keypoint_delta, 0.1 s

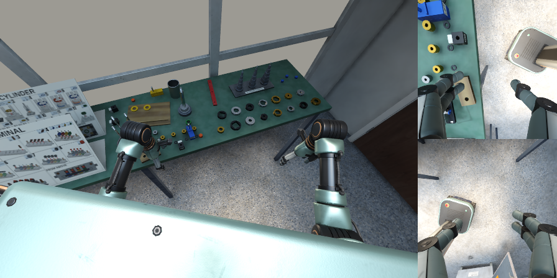R 364 665 282, 0 100 0, 98 0 19, 88, tips 0 -53 146, 12 52 147, -12 52 147. L -210 681 307, 8 99 9, 22 7 -97, 82, tips 0 50 146, 12 -49 147, -12 -49 147. Base. Camera 788, 0 86 51, 100 0 0

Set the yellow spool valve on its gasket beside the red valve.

R499500499496499500505499502t500500500i500500500m500500500 L509502522513498498488501500t500500500i500500500m500500500 B500500500
